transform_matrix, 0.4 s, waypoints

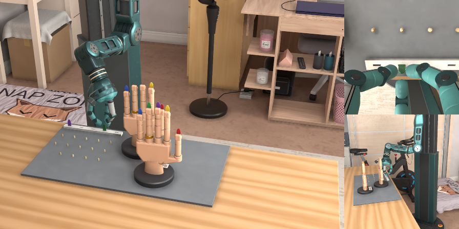R 298 -235 906, 0 0 -100, -96 -27 0, 15, tips 0 -16 152, 14 8 152, -13 8 152. Base. Camera 1778 -823 1792, -76 44 -48, 50 87 1
matrix: 0.268 -0.963 -0.003 0.298 -0.963 -0.268 0.002 -0.235 -0.003 0.003 -1.000 0.906; gripper: 0.015; thumb: 0.000 -0.016 0.152; index: 0.014 0.008 0.152; middle: -0.013 0.008 0.152
base: 0.000 0.000 0.000

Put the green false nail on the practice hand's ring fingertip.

matrix: 0.268 -0.963 -0.001 0.298 -0.963 -0.268 0.000 -0.236 -0.001 0.001 -1.000 0.893; thumb: 0.000 -0.015 0.152; index: 0.014 0.008 0.153
